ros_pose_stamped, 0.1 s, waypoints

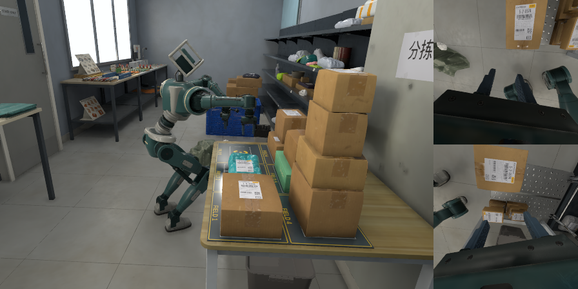R 485 -192 685, -2 -3 -100, 98 -19 -1, 74. L 406 -6 699, 14 17 -98, -68 -70 -22, 44. Base. Camera -759 -1797 1307, 49 81 -34, 86 -51 3
right_pose: {position: {x: 0.4853, y: -0.1919, z: 0.6851}, orientation: {x: 0.773, y: 0.635, z: -0.017, w: 0.008}}
right_gripper: {position: 0.0736}
left_pose: {position: {x: 0.4059, y: -0.0063, z: 0.6987}, orientation: {x: -0.922, y: 0.372, z: -0.035, w: 0.104}}
left_gripper: {position: 0.0440}
base: {forward: 0.0000, left: 0.0000, turn_left: 0.000}

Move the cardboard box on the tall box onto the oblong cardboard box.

right_pose: {position: {x: 0.5197, y: -0.2123, z: 0.5951}, orientation: {x: 0.689, y: 0.724, z: -0.013, w: 0.013}}
left_pose: {position: {x: 0.3957, y: -0.0235, z: 0.5987}, orientation: {x: -0.943, y: 0.319, z: -0.018, w: 0.091}}
base: {forward: 0.0007, left: 0.0003, turn_left: 0.000}
